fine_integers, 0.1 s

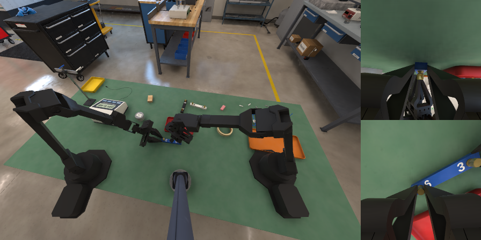R 207 10 881, 0 -1 -100, 58 82 -1, 11. L 224 113 867, -13 -82 -56, 99 -16 1, 19. Head 0 55. Camera -88 0 1508, 57 0 -82, 0 -100 0
20685,953,88071,-9525,-29924,109,1075,22373,11343,86651,17839,15112,-9408,1916,2,9600

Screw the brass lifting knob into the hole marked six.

20683,936,88073,-15907,-27099,104,58,22359,11347,86649,17842,15118,-9409,1424,-7,9597
